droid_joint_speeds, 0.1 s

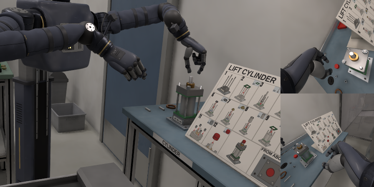R joints 76 55 -74 132 47 -59 109, 494 -64 205, 12 70 -71, 99 -17 0, 11, tips 15 28 124, 15 65 125, 6 43 74, -10 40 66, -21 39 59. L joints 113 49 -108 112 65 -82 85, 564 241 200, 2 4 -100, -93 -38 -4, 12, tips 15 -28 124, 15 -66 126, 7 -43 74, -10 -40 66, -22 -39 59. Torso joints 677. Base. Camera 1055 -956 427, -51 82 -26, 84 54 9

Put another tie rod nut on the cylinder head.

[0.00, 0.00, 0.00, 0.01, 0.00, 0.00, 0.00, 0.88, 0.000, 0.000, 0.000, 0.000, 0.000, 0.000, 0.000, 0.000, 0.000, 0.000, 0.000, 0.000, 0.000, 0.000, 0.000, 0.14, 0.49, -0.13, 0.17, 0.10, 0.73, -1.60, 0.89, 0.000, 0.000, 0.000, 0.000, 0.000, 0.000, 0.000, 0.000, 0.000, 0.000, 0.000, 0.000, 0.000, 0.000, 0.000, -0.001, 0.000, 0.000, 0.00]
